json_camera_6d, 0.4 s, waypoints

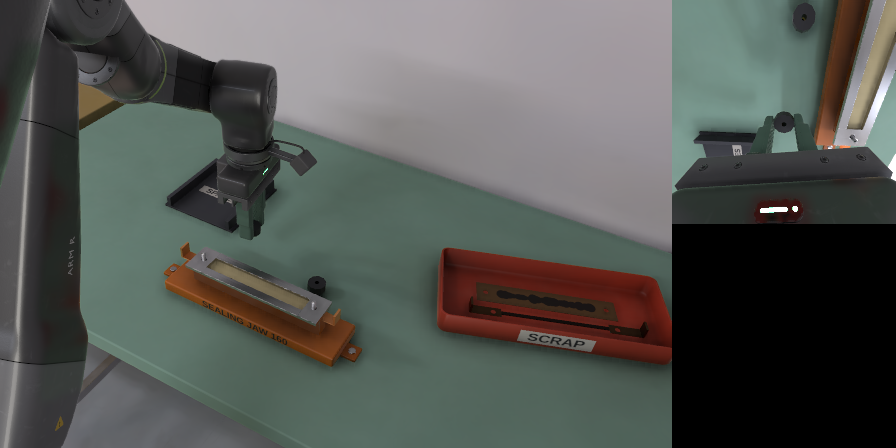R -129 0 930, -6 76 64, -34 59 -73, 27. Camera 666, 6 -77 -64
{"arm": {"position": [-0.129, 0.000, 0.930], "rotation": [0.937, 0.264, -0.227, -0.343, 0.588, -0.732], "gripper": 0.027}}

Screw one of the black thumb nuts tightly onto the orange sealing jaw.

{"arm": {"position": [-0.157, -0.014, 0.866], "rotation": [0.898, -0.238, 0.370, 0.436, 0.598, -0.673], "gripper": 0.016}}
